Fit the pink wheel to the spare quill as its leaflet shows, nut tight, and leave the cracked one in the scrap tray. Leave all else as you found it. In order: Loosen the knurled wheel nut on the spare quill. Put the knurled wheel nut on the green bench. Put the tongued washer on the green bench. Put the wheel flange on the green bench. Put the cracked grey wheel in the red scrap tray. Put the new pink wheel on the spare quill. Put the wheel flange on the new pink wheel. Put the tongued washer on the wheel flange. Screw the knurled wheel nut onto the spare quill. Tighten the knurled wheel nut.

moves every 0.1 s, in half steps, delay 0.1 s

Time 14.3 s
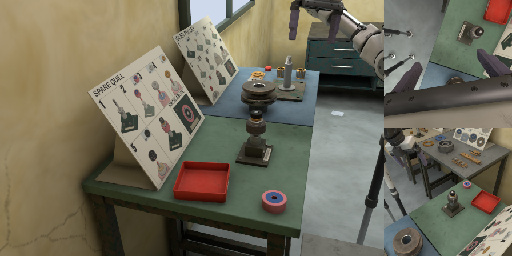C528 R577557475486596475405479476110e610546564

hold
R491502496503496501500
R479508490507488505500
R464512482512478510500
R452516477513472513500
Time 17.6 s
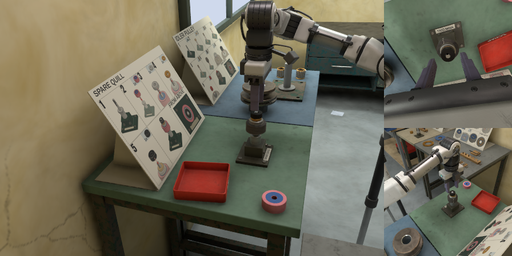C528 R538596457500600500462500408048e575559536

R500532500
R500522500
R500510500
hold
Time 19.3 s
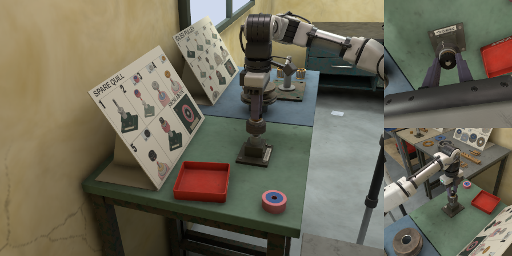C528 R538601457500600500473500404030e575561537

R500500500500388500500
R500500500500384500500e500500500
R500500500500384500500e503492501
R500500500500384500500e500500500
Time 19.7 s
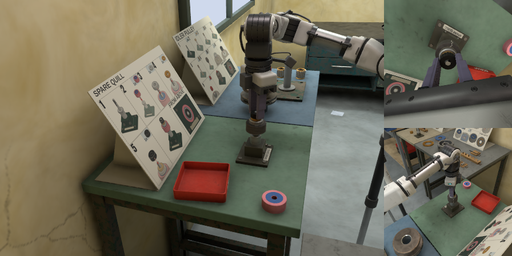C528 R538601457500600500552500414030e575560537

R500500500500384500500e502494499
R500500500500384500500e500500500
R502500499500384500500e497506499
R502500499500384500500e502494499
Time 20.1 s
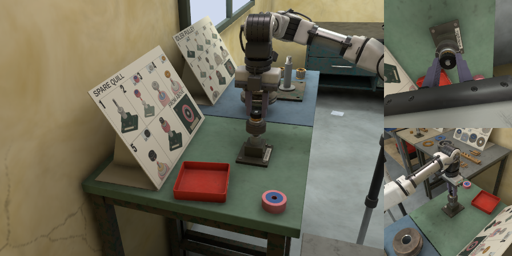C528 R538601457500600500598500481030e575561537

R502500499500386500500e499500498
R502500499500386500500e496506497
R502500499500384500500e502492499
R502500499500384500500
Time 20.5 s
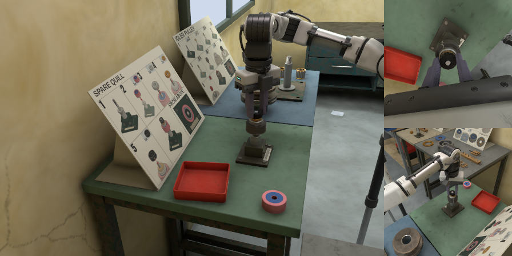C528 R538601457500600500581500559030e575560537

R502500499500384500500e496508497
R502500499500392500510e502492499
R502500499500430500509
hold
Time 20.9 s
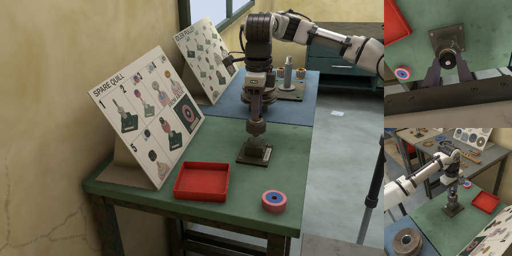C528 R538601457500600500523500597030e575560537

hold
hold
R500500500500500500500
R500500500500506500500e502492499
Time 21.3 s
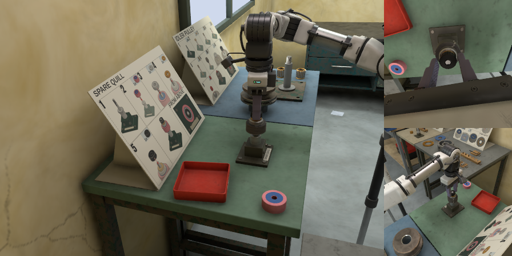C528 R538601457500600500521500598039e575560537

R500500500500542500500e506480499
R500498500500582500500
R500498500500604500500e509474500
R500500500500606500500e511468499
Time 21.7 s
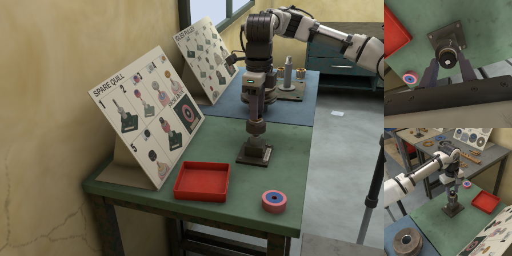C528 R538601457500600500564500577039e577556537

R500500500500606500500
R500500500500606500500e513468498
R499500503500608500500e504490500
R498500501500608500500
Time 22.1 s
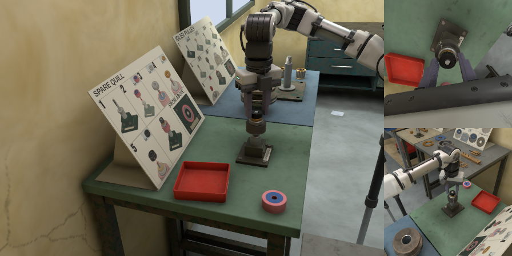C528 R538601457500600500599500511039e579550537

R500502500500606500500e498506501
R500500500500606500500e498504501
R500500500500606500500
R500500500500606500500e500502500
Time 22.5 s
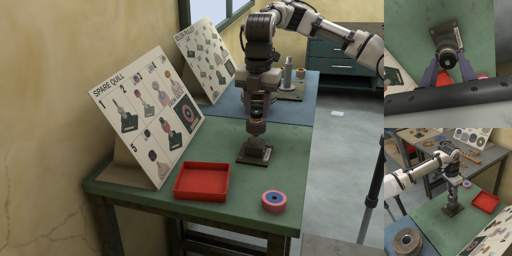C528 R538601457500600500579500439039e579551537

R500500500500606500500
R500500500498608501500e499506503
R500498500500608500500e499504503
R500500500500606500500
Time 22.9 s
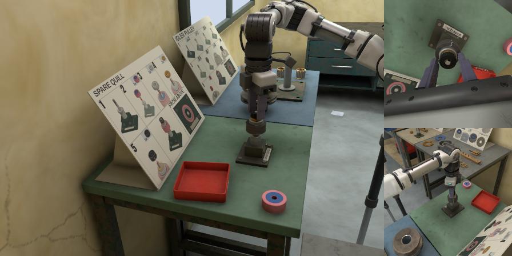C528 R538601457500600500514500401039e578551537

R500500500500606500500e500502500
R500500500500606500500
R500500500500606500500e503494501
R500500500500608500500e498502501
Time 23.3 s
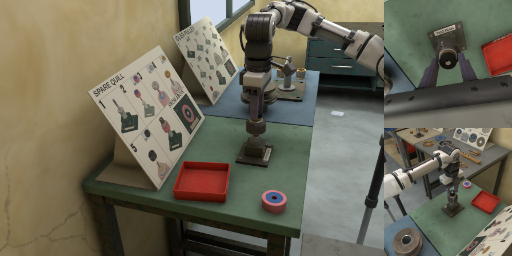C528 R538601457500600500441500419039e579550537

R500500500500608500500
R500502500500606500500
R500500500501606502500e501500502
R500500500501600502500
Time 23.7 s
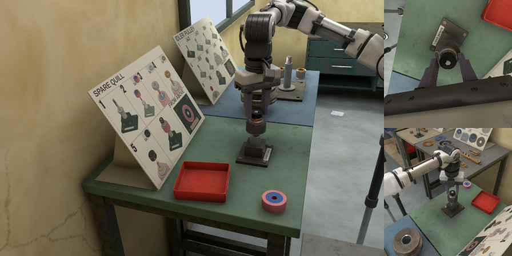C528 R538601457500600500401500483039e579549537

R500500500498564501500
hold
R500498500500504500500
R500500500500500500461
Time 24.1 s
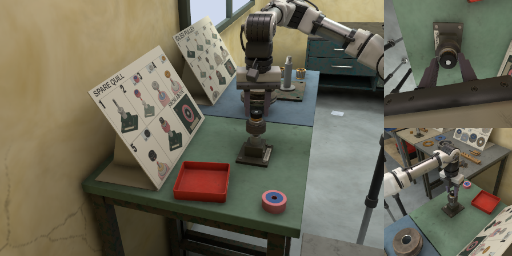C528 R538601457500600500401500512039e579549537

hold
R500500500
hold
hold
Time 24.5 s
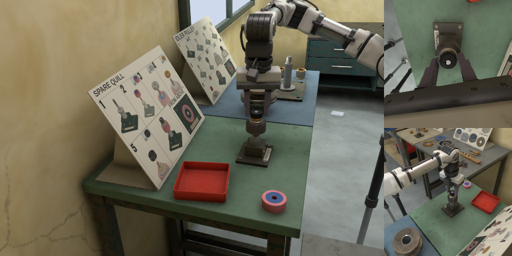C528 R538601457500600500401500511037e579549537

hold
R500500500500492500500
R500500500500454500500
R502500499500412500500e489526501
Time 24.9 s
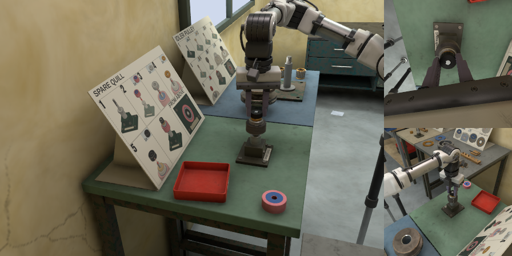C528 R538601457500600500400500499031e579551537

R502500499502390499500
R502500499502386499500
R502500499500384500500e488534499
R502500499499384498500
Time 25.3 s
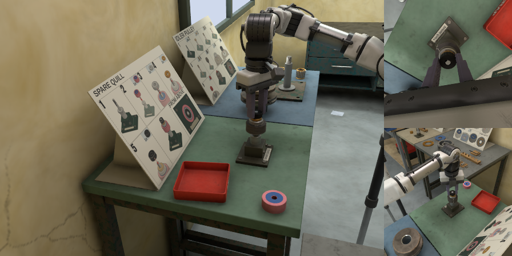C528 R538601457499600500432499427031e576558537

R502500499501384497500e489528496
R502500499502384499500e496506497
R502500499500384500500e502492499
R502500499500384500500
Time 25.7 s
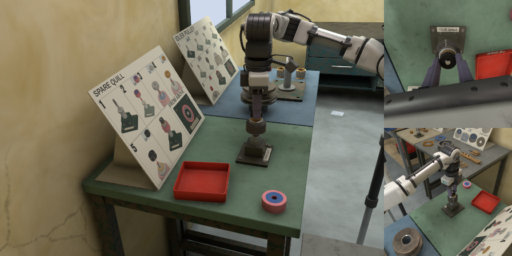C528 R538601457499600500498500400031e575561537

R502500499502384499500e502492499
R502500499502386499500e502492499
R502500499500386500500e497508499
R502500499500384500500e500500500
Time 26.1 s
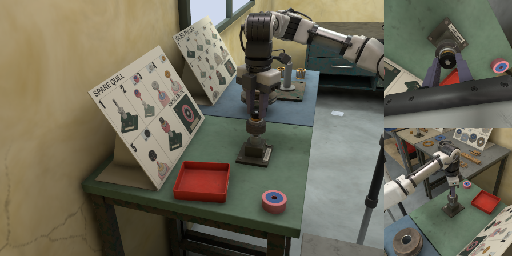C528 R538601457500600500579500438030e575561537

R502500499500384500500e502492499
R502500499502384499500
R502500499502384499500e499500498
R502500499500384500500e502494499
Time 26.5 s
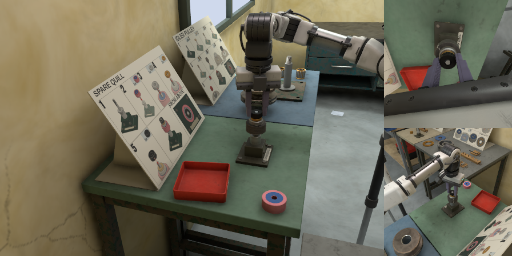C528 R538601457500600500599500517030e575561537

R502500499499386498500e500500500
R500500500499384498500e500498500
R502500499500384500500e500500500
R500500500500384500500e497506499
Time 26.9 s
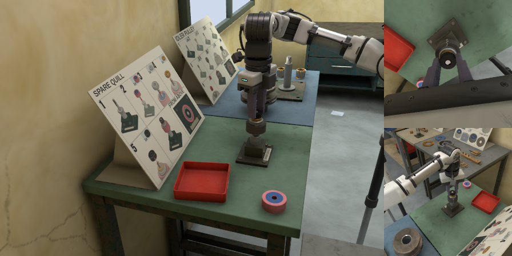C528 R538601457500600500554500584030e575560537

R500500500500384500500e502494499
R500500500500386500500
R500500500500386500500e497508499
R500500500500384500500e502492499
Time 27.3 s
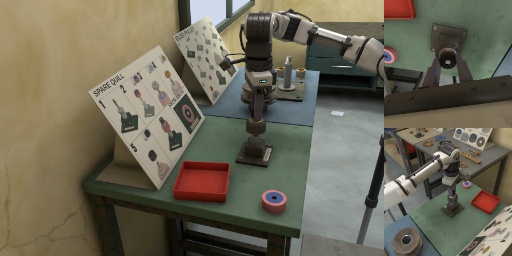C528 R538601457500600500475500597030e575561537

R502500499500384500500e500498500
R500500500500392500500
R500500500500430500500e495516498
hold
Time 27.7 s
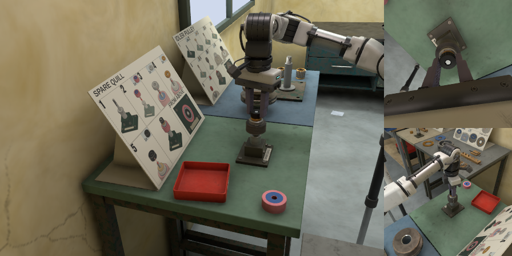C528 R538601457500600500418500557030e574562537

hold
R502500499500500500500
R502500499500500500510
R500500500500500500509
R500502500
hold
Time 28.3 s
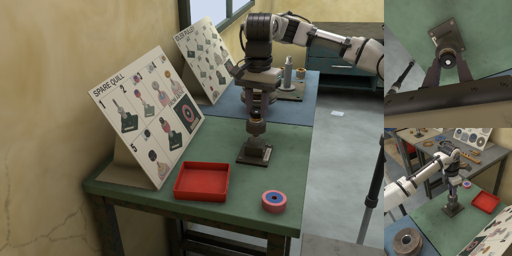C528 R538601457500600500417500555039e574562537

hold
hold
R500498500500508500500
R500500500500546500500
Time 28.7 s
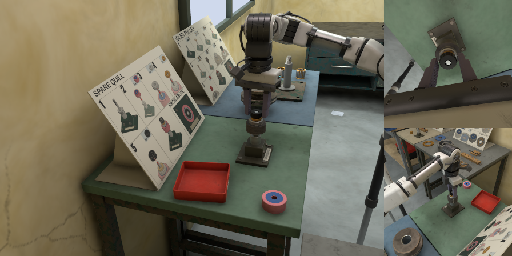C528 R538601457500600500418500557039e574562537

R500500500500588500500e507476501
R500500500500610500500
R500500500500614500500e512466501
R500500500500614500500
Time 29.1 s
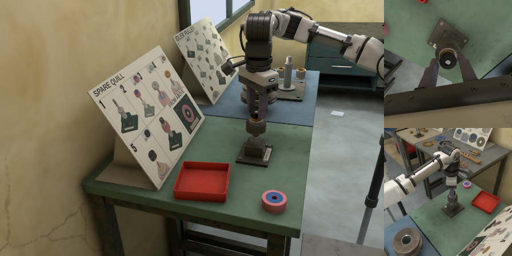C528 R538601457500600500475500597039e576557537

R500500500500616500500e513464500
R500500500500616500500
R500500500500616500500
R500500500500614500500e503494501
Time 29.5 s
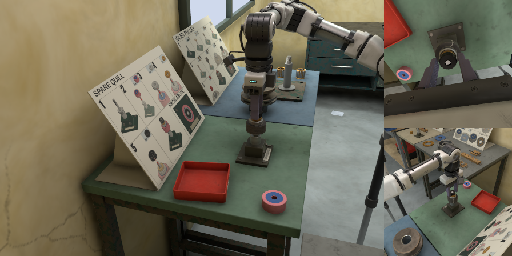C528 R538601457500600500555500584039e578551537

R500500500500614500500
R500500500500616500500e498506501
R501500502500616500500
R500500500500614500500e498508501
